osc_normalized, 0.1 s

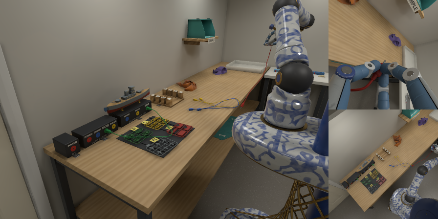R 258 -658 369, 72 -48 -50, -28 -86 42, 5, tips 0 -14 146, 3 1 145, -12 8 146. Base. Camera 51 842 514, 50 -76 -41, -84 -55 0

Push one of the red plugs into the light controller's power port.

[0.000, 0.000, 0.000, 0.000, 0.000, 0.000, 1.00, 0.000, 0.000, 0.000, 0.000, 0.000, 0.000, 0.000, 0.000, 0.000, 0.000, 0.000, 0.000]
